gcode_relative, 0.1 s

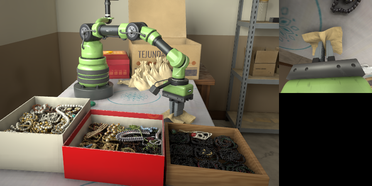R 357 -263 36, 0 0 -100, -74 67 0, 8. Camera 286 -1134 383, -6 95 -31, 100 7 1

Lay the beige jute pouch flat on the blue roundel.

G91 G1 X-1.4 Y2.4 Z8.4 A0.0 B-0.1 C1.2 S4.4
